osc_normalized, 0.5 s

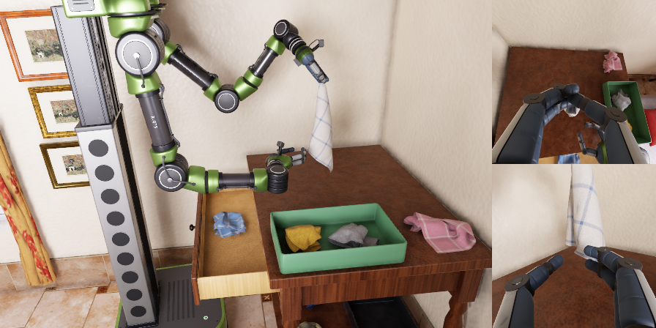R 577 -54 959, 76 65 1, 65 -76 0, 31, tips 0 -25 145, 12 23 146, -12 23 146. L 699 12 1205, 58 -20 -79, -20 -97 10, 0, tips 0 -1 139, 12 -1 142, -12 -8 145. Base. Camera 212 -1309 1542, 12 89 -43, 99 -16 -5

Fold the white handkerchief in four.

[0.000, 0.000, 0.000, 0.000, 0.000, 0.000, 0.51, 0.000, 0.000, 0.000, 0.000, 0.000, 0.000, 0.000, 0.000, 0.000, 0.000, 0.000, 0.000, 0.000, 0.000, 0.000, 1.00, 0.000, 0.000, 0.000, 0.000, 0.000, 0.000, 0.000, 0.000, 0.000, 0.000, 0.000, 0.000]
